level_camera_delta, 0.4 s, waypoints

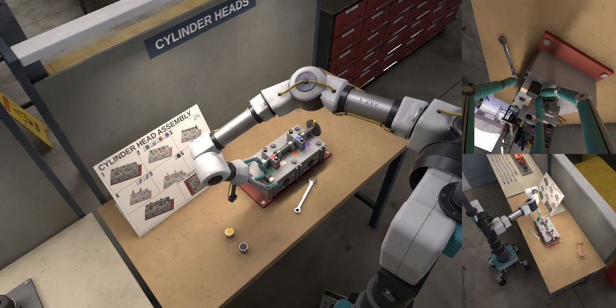R 15 1004 780, 54 71 45, -62 -2 78, 35, tips 0 -54 200, 8 5 199, -8 5 200. Base. Camera 1952, -8 75 66, 99 10 0

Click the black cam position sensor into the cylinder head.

R501481502488500514499t500500500i499500500m500500500 B500500500
